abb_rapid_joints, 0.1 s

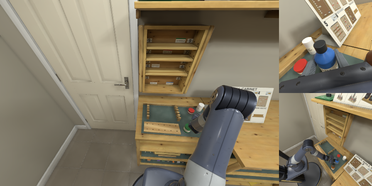R joints 14 51 106 -153 48 -11, 588 -211 931, 76 -54 -36, -58 -82 1, 51. Torso joints 528. Base. Camera 23 175 1563, 73 20 -65, 26 -97 0
MoveAbsJ [14.2,51.5,105.5,-152.8,47.8,-11.4], vmax, fine, tool0;
g_MoveTo 51.0;
Set_torso [528.3];
Set_base [0.0,0.0,0.0];

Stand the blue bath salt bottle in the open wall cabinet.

MoveAbsJ [14.2,50.8,105.7,-152.5,47.4,-11.8], vmax, fine, tool0;
g_MoveTo 41.4;
